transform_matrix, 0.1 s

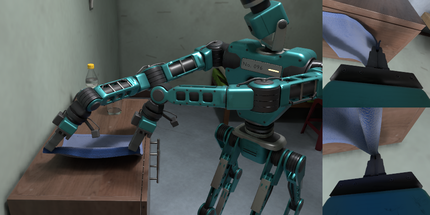R 741 -380 100, 55 -37 -75, 61 79 6, 4. L 544 -189 102, 31 -30 -90, 69 73 0, 5. Camera 1084 447 619, -66 -63 -41, -70 72 3
right matrix: -0.575 0.609 0.546 0.741 0.490 0.791 -0.367 -0.380 -0.655 0.056 -0.753 0.100; gripper: 0.004
left matrix: -0.656 0.687 0.312 0.544 0.621 0.726 -0.295 -0.189 -0.430 0.000 -0.903 0.102; gripper: 0.005

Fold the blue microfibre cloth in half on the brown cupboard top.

right matrix: -0.555 0.600 0.576 0.754 0.484 0.796 -0.363 -0.366 -0.677 0.077 -0.732 0.136; gripper: 0.000
left matrix: -0.657 0.688 0.308 0.557 0.623 0.726 -0.291 -0.175 -0.424 0.001 -0.906 0.137; gripper: 0.006
